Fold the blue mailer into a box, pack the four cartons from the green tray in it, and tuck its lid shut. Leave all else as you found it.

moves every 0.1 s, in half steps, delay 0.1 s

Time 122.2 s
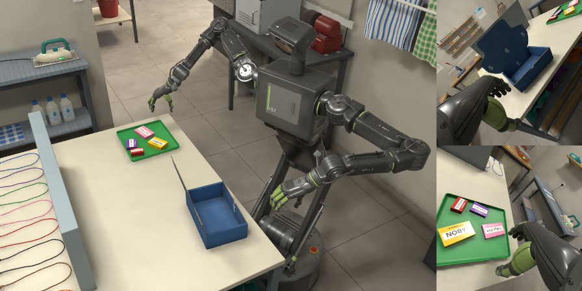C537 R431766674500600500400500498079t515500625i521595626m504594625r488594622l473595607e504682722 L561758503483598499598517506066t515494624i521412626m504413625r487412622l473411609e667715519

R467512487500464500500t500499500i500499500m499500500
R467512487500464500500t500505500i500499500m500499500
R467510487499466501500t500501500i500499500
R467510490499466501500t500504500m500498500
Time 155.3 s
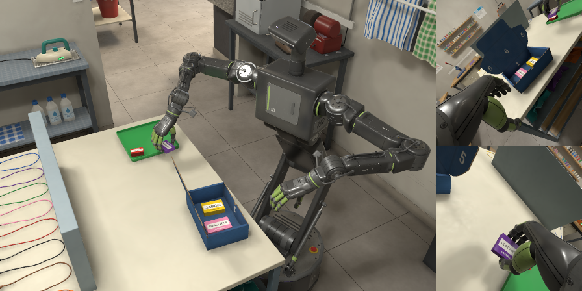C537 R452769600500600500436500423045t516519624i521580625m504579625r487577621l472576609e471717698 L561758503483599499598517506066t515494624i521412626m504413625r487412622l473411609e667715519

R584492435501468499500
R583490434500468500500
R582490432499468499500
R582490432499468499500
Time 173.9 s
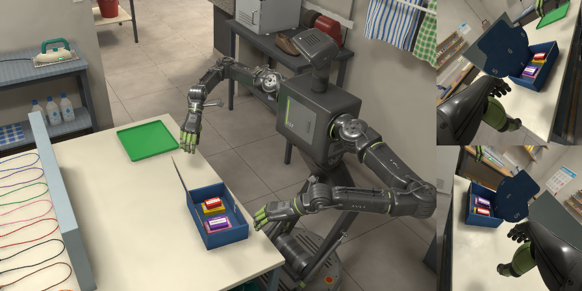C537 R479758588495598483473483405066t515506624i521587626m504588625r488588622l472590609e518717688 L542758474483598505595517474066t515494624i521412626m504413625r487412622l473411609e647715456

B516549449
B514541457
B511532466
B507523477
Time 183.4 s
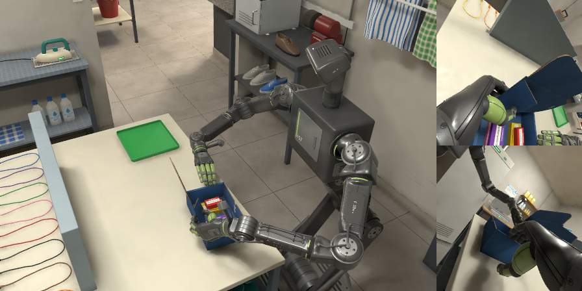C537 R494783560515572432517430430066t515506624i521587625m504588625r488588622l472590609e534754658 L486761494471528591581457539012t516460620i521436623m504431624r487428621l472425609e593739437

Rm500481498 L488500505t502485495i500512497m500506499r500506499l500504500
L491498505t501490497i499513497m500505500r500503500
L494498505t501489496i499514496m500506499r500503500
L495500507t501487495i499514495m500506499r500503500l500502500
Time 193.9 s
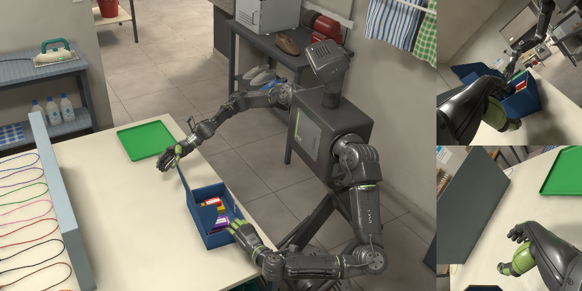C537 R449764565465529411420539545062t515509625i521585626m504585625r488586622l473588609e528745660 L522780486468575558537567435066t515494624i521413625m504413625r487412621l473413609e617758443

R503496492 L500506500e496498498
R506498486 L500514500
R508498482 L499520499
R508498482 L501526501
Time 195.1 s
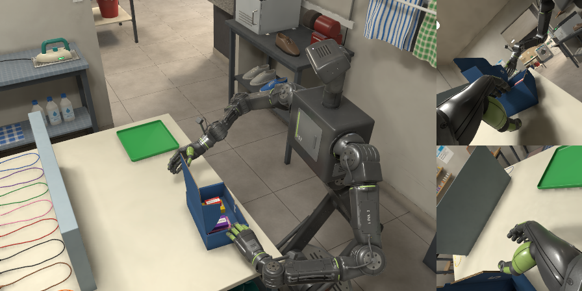C537 R464762559465528411419539544059t515512625i521585626m504585625r488586622l473588609e531749659 L522785485466572560535569437071t515494624i521410625m504407625r487412621l473413609e616761446

R532494482500490500500t500493499e507514496 Li499507501m499513501
R523496477500480500500t501494499e500496503 L501518507493500495500m500514500
R511496477500470500500t501494499 Li500507500m500515500
R504498478500464500500 Li500507500m500515500
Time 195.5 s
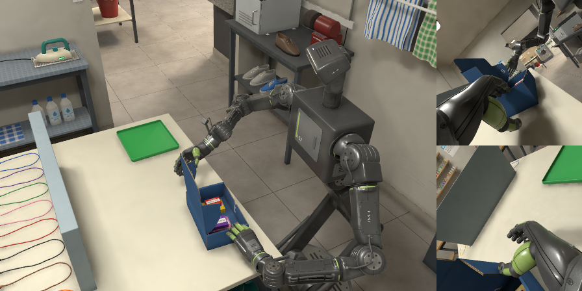C537 R469761554477528407414539533061t515509624i521585626m504585625r488586622l473588609e531749659 L522784485465572560534570437069t515494624i521411626m504408625r487412621l473413609e617761446

R498498477500464500500 L500520506i500507500m500516500
R498498477500464500500t500494500 Li500507500m500516500
R497498476500462500500 Lm500517500
R497500476501462499500
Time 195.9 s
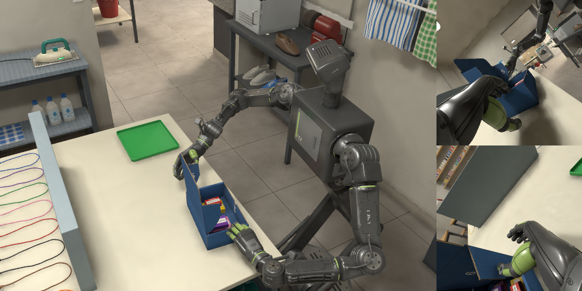C537 R470761549504528404408539508063t516508624i521585626m504585625r488586622l473588609e526741660 L521784485465572561534570437068t515494624i521412626m504410625r487412621l473413609e617761446

R499500474501464499500 Lm500517499
R499500472500464500500t499499501r500497500l500498500 Lm500518499
R502498469500464500500t500509501i500497500m500498500
R506496465500464500500t501519499i500492499m500496499r500495500l500495500e472498466 Li501506499m500518499
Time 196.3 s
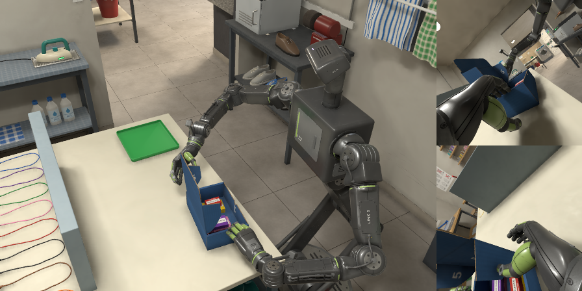C537 R470761543529528409409539483063t515507625i521585626m504585625r488584622l473586609e519735656 L521784485465572561534570437068t515494624i521413626m504410625r487412621l473413609e617761446

R511498464500468500500t501528496i500487499m500493499e476508465 Lm500519499
R511498464500476500500t501528494i500485498m500491499r500495500l500495500
R509498468500486500500t501520495i500487498m500490499 Li500506500
R506498473500496500500t499489503i500502501m500496501r500495500l500495500 Lm500519498
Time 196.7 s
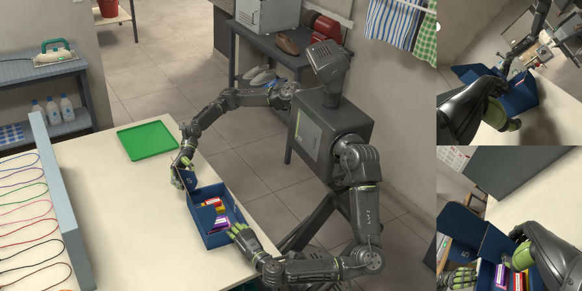C537 R473760536546528416414539467024t515535621i521572624m504576624r488579622l473581609e515737649 L521784486465572561534570437067t515494624i521414625m504411625r487412621l473413609e617761446

R504498480500504500500t500490503i500502501m500502501r500493500l500493500 Li500505501m500520498
R504498483500508500500t501496502i500500501m500503501
R502498487500510500500t501503500i500498500l500499500
R503498489500510500500t501507499i500496500m500499500r500499500l500499500 Lm501521498
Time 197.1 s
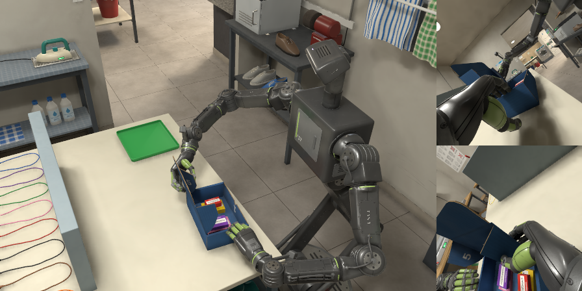C537 R473760533542528414413539470032t514527624i521572625m504577625r488573622l473576609e514737647 L521784486465572561534570437067t515494624i521414625m504411625r487412621l473413609e616761446

R502498490500508500500t501506499i500496500m500497500r500498500 Li500504500
R501498489500506500500t501507498i500496499m500496499
R498498489t502507499i500496499m500496500
R496498490t502507499i500496499m500497500r500498499 Lm500522497
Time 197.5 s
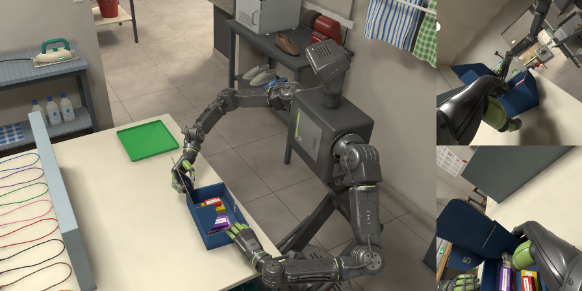C537 R473760531538528412411539474022t514534622i521567625m504573625r488572622l473575609e513736647 L521784485465572561534570437067t515494624i522414625m504411625r487412621l473413609e616761446

R496500490t502507499m500498500r500498499l500499500
R496500490t501507498i500495499m500497499
R498498491t501507498i500494499m500496499 Li499503501
R497498494t501506498i500494499r500499500l500499500 Lm500523497
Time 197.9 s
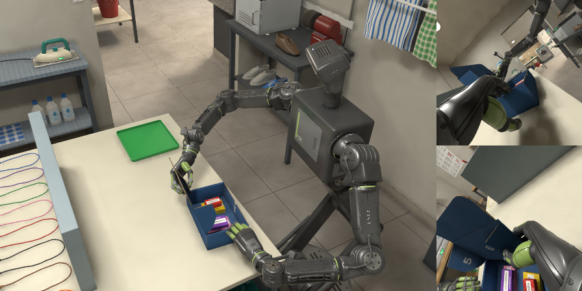C537 R472760529538528412412539474011t515541621i521563624m504569624r488571621l473574609e513736645 L521784486465572561534570437067t515494624i521414626m504411625r487412621l473413609e616761446

R499498496t501506498i500494499m500497500
Rt502507498i500494499m500497500
R500496497t502508498i500494499r500499500l500499500
R503496497t502509497i500492498m500497499 Lm501522496
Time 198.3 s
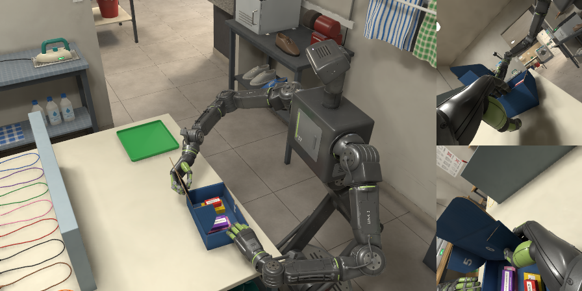C537 R472760529538528412411539474007t515542621i521562624m504566624r488570621l473574609e512736645 L521784485465572561534570437066t515494624i521414626m503412626r487412621l473413609e616761446

Rt502511496i499490497m500496499r500498500l500499500 Li500502499
Rt502511496l500499500
Rt503513495i499489496m500496499r500498500
Rt503514494i500488496m500496499r500498500l500499500
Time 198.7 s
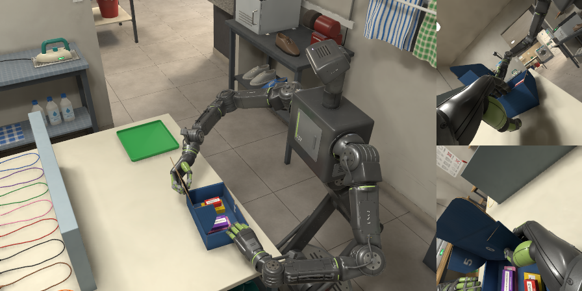C537 R472760529538528412411539474005t514543621i521561624m504565624r488568621l473572609e512736645 L521784486465572561534570437065t515494624i521414625m504413625r487412621l473413609e616761446

Rt504515494i500487496m500495499l500499500
Rt504516493i500486495m500494498r500497500
Rt504517492l500498500 Li499501501
Rt504519491i499485495m500494498r500497499 Li499500501
R503500500t504517492i499486495r500497499
R503500503t503512495i499490497m500496499 Lm501520497
R505500506t501504499i500497499m500499500r500499500
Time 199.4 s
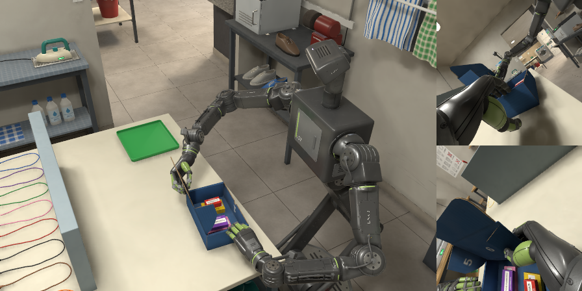C537 R472760529538528412411539474005t514543621i521561625m504564624r488567621l473571609e513736645 L521784486465572561534570437066t515494624i521413626m504413625r487412621l473413609e616761446

R507498507t500499500i500501500m500501500r500501500l500501500
R508498509t500498500i501503500m500502500r500502500l500503500
R505500512t501501499i500500499m500500499r500499500l500501500 Li500500499
R502500514t501500500i500501500m500501500r500501500l500501500
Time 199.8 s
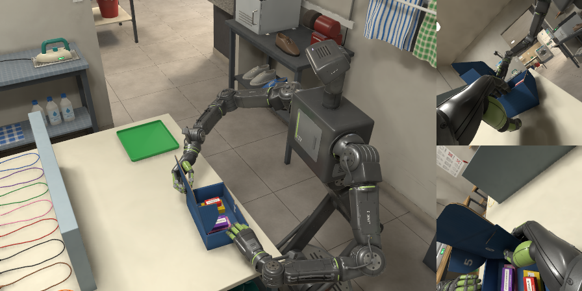C537 R474760530538528412411538474011t514539622i521563625m504567625r488570622l473574609e513736647 L521784485465572561534570437067t515494624i521413626m504412625r487412621l473413609e616761446

R501500516t501495500i500505500m500505500r500504500l500505500
R499500520t501486501i500510501m500509500r500506499l500506500 Li500501500m500522496
R497500521t501485501i500508500r500505499l499506500
R496498522500496500500t501482501i500507500m500507500r500507499
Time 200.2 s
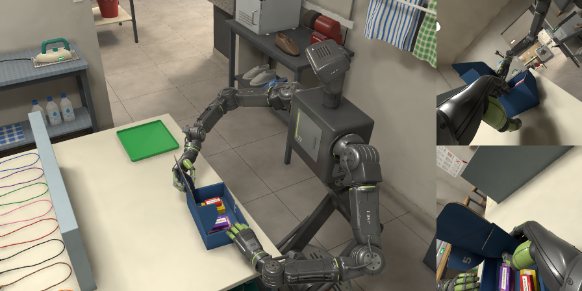C537 R473760535538528412412539474033t514525623i521572625m504575625r488577621l473580609e515736649 L521784486465572560534570437066t515494624i521413625m504412625r487412621l473413609e616761446

R494498527500492500500t501482500i500505500r500509500l500502500 Li500500501m500522497
R490502528501490499500t502484500i500504500m500501500r500506500l500499500
R487502528500486500500t501492500i500505500m500502500r500502500l500501500
R484500527500484500500t500501501r500497500
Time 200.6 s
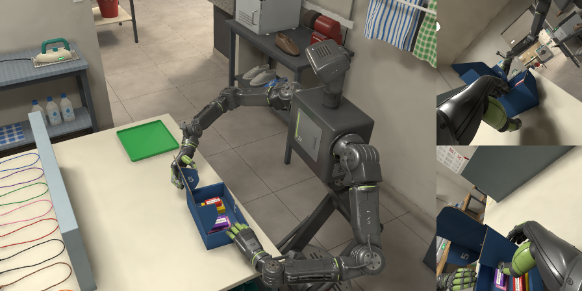C537 R472760540545528415414539468053t516509624i521577625m504578625r488583621l473580609e517737651 L521784485465572560534570437067t515494624i521413626m504412625r487412621l473413609e616761446

R481502530500482500500t499502501i500506501m500504501r500499500l500505500
R476502533500482500500i500504500m500503500l500504500
R474502534500482500500 Lm500523496
R483500523m500501500
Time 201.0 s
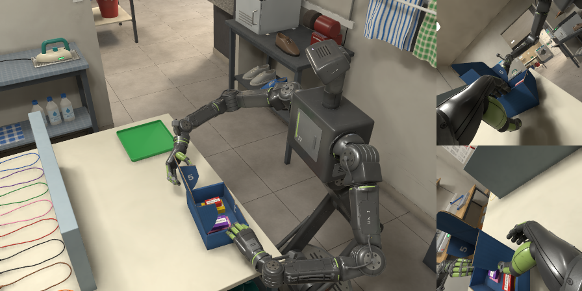C537 R467761548556528422419539456056t515511625i521582625m504582625r488582621l472585609e516739649 L521784485465572560534570437067t515494624i521413626m504412625r487412621l473413609e616761446

hold
Li501500500
Lm500524496
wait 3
R499500499
hold
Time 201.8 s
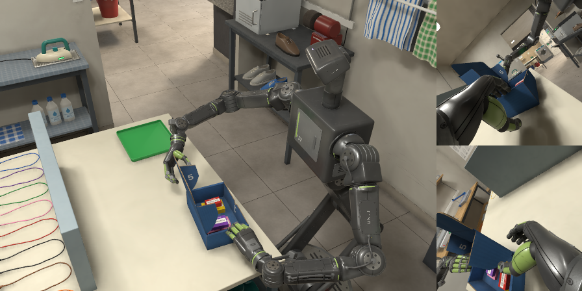C537 R467761549556529423419539456056t515511625i521582625m504582625r488582621l472585609e516739649 L521784485465572560534570437067t515494624i521413625m504412625r487412621l473413609e616761446

hold
hold
R497480508507494510500t500511500i500489501m500489500r500490500l500489500e494478505 Lm500525496
R492460515513490521500t500508499i499496500m500498499r500494500l500493500 Li502500500
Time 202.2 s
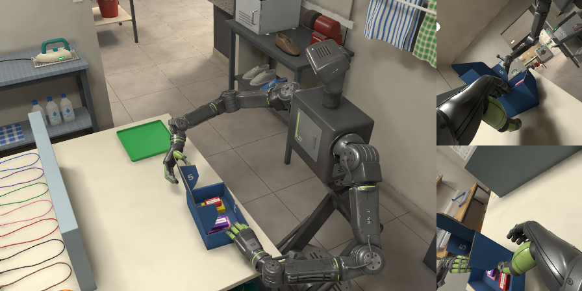C537 R466760549557532424419537455053t515513625i521580625m504580626r488580621l472583610e515738649 L521784485465572560534570437067t515494624i521413625m504412625r487412621l473413609e616761446

R489448521516490526500t500504500i500496500m500496500r500497500l500498500
R490446519517490528500t500504500i500496500m500495500r500496500l500496500
R491442516518490529500t500503500m500496500l500496500
R491442511518490529500t500504500m500495500l500496500
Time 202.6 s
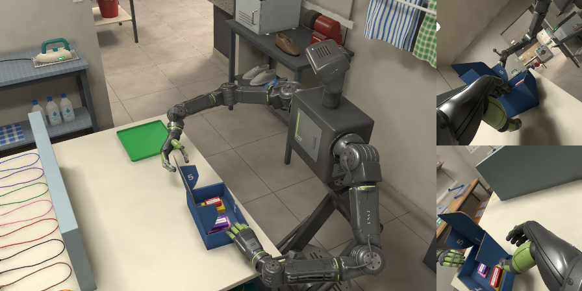C537 R464749554553552434416526453038t515520624i521573626m504573625r488573621l473575610e513729650 L521784486465572560534570437066t515494624i522413625m504412625r487412621l473413609e616761446

R493438498518492529500t501511498i500494499m500497499l500499500
R494432487518496529500t500500499i500499500m501500500
R494426473518500532500t500499500m501500500
R495424461517502531500m500500501e477450472 Li501500500
